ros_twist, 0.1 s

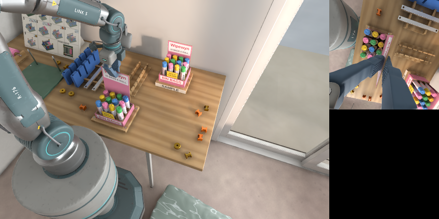R 382 -56 238, 0 10 -99, 100 -1 0, 2. Base. Camera -137 -446 827, 57 18 -80, 33 -94 2

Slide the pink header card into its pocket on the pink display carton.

twist: {linear: {x: 0.001, y: 0.002, z: -0.020}, angular: {x: -0.04, y: 0.01, z: 0.04}}
gripper: {position: 0.000}
cmd_vel: {linear: {x: 0.000, y: 0.000}, angular: {z: 0.00}}
